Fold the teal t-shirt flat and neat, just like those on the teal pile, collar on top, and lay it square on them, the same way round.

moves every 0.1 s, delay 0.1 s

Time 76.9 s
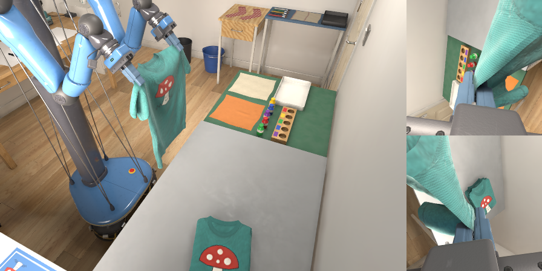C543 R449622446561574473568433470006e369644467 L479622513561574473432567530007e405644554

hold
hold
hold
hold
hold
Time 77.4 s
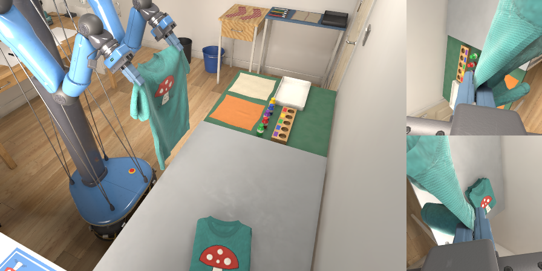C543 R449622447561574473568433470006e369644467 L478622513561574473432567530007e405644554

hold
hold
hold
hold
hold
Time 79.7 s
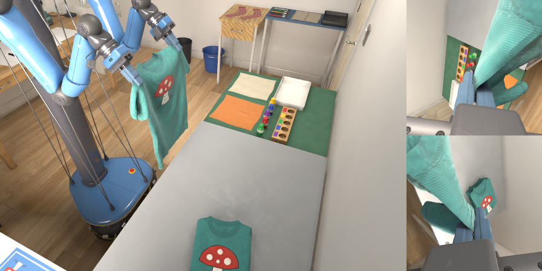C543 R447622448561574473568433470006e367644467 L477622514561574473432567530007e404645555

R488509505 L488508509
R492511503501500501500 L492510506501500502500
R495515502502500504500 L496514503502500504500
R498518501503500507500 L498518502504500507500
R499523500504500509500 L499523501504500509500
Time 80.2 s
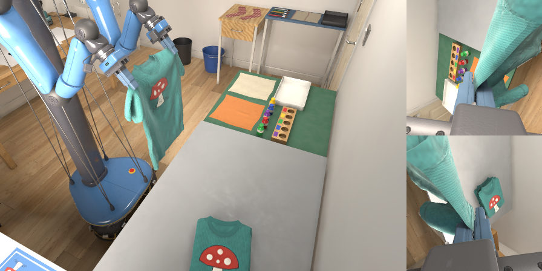C543 R442629450558578475571437469006e360646468 L472629518558578475429563531007e398647559

R499527500504500509500 L500527501504500509500
R498530501504500509500 L499530502504500509500
R497533501504500509500 L497533502504500509500
R497537500504500508500 L497537501504500508500
R498538500504500508500 L498539501504500508500
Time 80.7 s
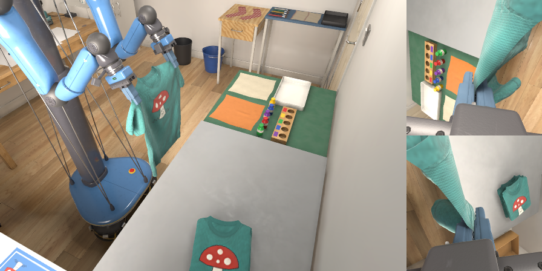C543 R442646450543588481581453465006e358647468 L471646519543588481419547535007e396647561

R499532500503500507500 L499533501503500507500
R499524500502500505500 L500524500502500505500
R499513500 L500513500
hold
R499499500
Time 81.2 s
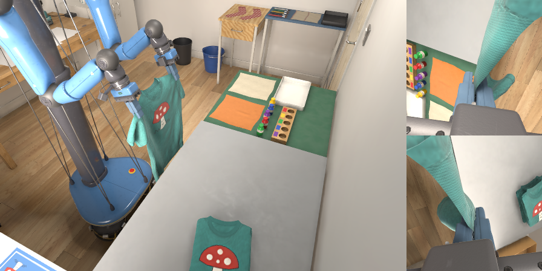C543 R441659450535593485585462463006e354648468 L471659519535593485415538537007e393648563

hold
hold
hold
R500501500 L500501500
R500504500e501505500 L500504500e500505500
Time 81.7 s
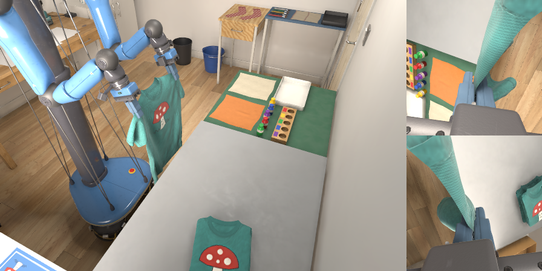C543 R441659450535592485585462463006e354648468 L471659519535593485415538537007e393648563

R500510500e501511500 L499510500e501511500
R500515500e501517500 L499515500e501517500
R500520500e500520500 L500520500e500520500
R500525500e498521500 L500525500e498521501
R500524500e498521500 L500524500e498521501
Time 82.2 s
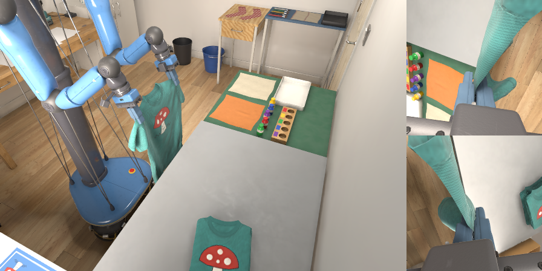C543 R441668450535592485585462463006e354654468 L471668519535593485415538537007e393655563

R500522500e499520500 L500522500e499520501
R500520500e500520500 L500520500e500520500
R499520500e500520500 L500520500e500520500
R499518500e501520500 L500518500e501520500
R500519500e501520500 L500518500e501520500
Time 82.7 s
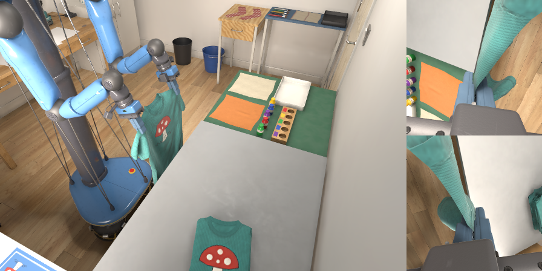C543 R441680450535593485585462463006e353666468 L471680519535593485415538537007e392666563

R500520500e501520500 L500519500e500520500
R500520500e500520500 L500520500e500520500
R500519500e501520500 L500520501e500520500
R500520500e501520500 L499520501e500520500
R500520500e500520500 L499520500e500520500
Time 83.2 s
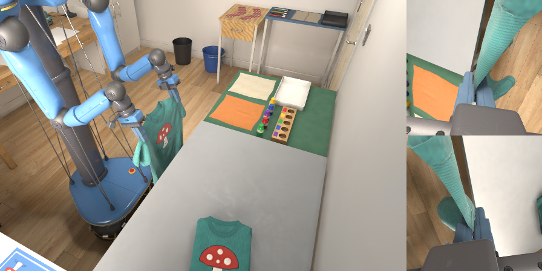C543 R441691450535593485585462463006e353677468 L471692519535593485415538537007e392677563

R499519500e501520500 L500519500e501520500
R499519500e501520500 L500519500e501520499
R500518500e501520500 L500518500e501520499
R500515500e503519500 L500515500e503519498
R500509500e504515499 L500509500e503515498
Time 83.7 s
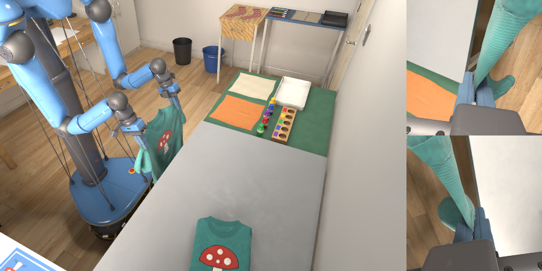C543 R441702450535593485585462463006e353689468 L471702519535593485415538537007e392689563

R500504500e502507500 L500504500e502507499
hold
hold
hold
hold
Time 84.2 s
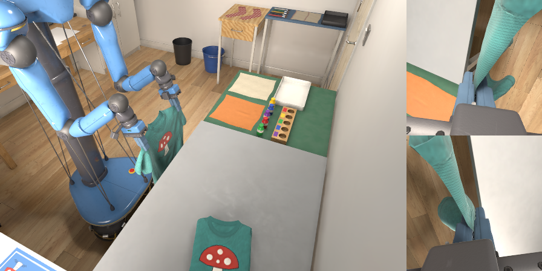C543 R441704450535592485585462463006e354693468 L471704519535593485415538537007e393693563

hold
hold
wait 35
R504501498501500502500 L504501498501500502500
R509503496502500504500 L510503496501500504500
R515505493502499506500 L516505493502500505500
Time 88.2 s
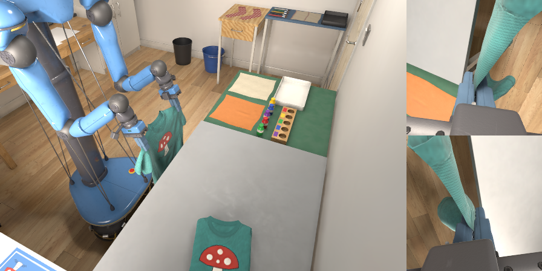C543 R442704450534593485585463463006e355692468 L471704518534593486415537537007e394693562

R520506491503499507500 L520506492503500506500
R522507490504500507500 L521507491504500507500
R521507490503500507500 L521507491503500508500
R520506491503500507500 L521506491503500508500
R520506491503500507500 L521506491503500507500
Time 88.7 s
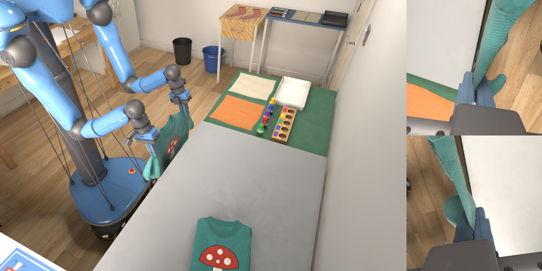C543 R452708445521597491590477462006e370688464 L482708514521597491411523538007e408689554

R520506490503500507500 L521506491503500507500
R520506490503500507500 L520506492503500507500
R517505492503500506500 L516505493503500505500
R511503495502500504500 L511503495502500504500
R505501498 L505500498
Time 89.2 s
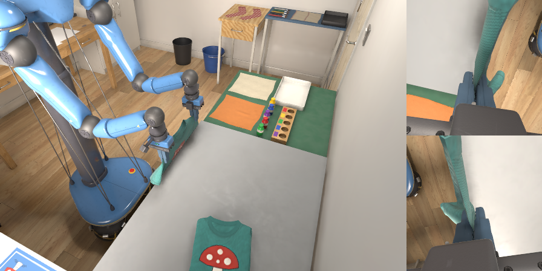C543 R463712440507600497592492461006e386681459 L493712509508600496409509540007e423681547

L501499500
hold
R499499500
hold
B502500500
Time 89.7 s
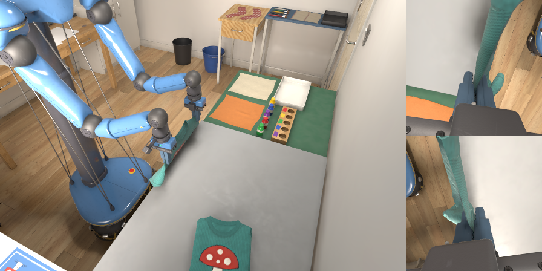C543 R465712439506600497592493461006e387679459 L495712509506600497408507540007e425680546

B505500500
B508500500
B512500500
B515500500
B519501500
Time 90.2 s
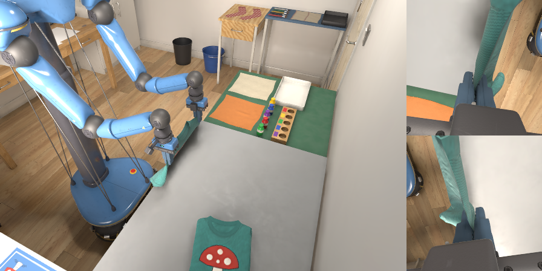C543 R467712438506600497592493461006e390679457 L498712508506600497408507540007e428680545

B521501500
B524501500
B526500500
B529500501
B530500501
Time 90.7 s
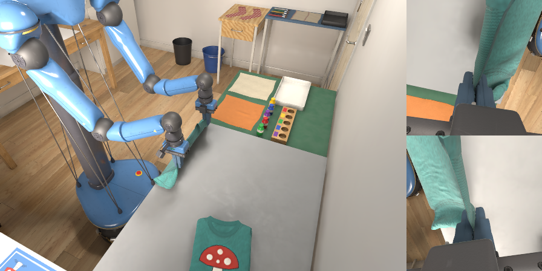C543 R479712433506600497592493461006e402679453 L509712503506600497408507540007e439680540

B532501500
B533501500
B534501500
B534501500
B534501500
